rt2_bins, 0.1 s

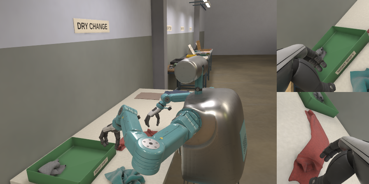R 503 -264 868, 3 3 -100, 73 69 4, 54, tips 15 12 125, 21 81 126, 4 82 126. L 418 337 1021, 8 0 -100, -100 0 -8, 43, tips 15 -18 124, 21 -75 125, 4 -76 126. Base. Camera -203 1063 1539, 51 -82 -26, -86 -51 -5

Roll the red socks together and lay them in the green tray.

0 128 130 118 128 128 128 111 128 128 128 128 128 128 128 128 128 128 128 128 128 128 128 141 128 128 128 128 128 128 128 128 128 128 128 128
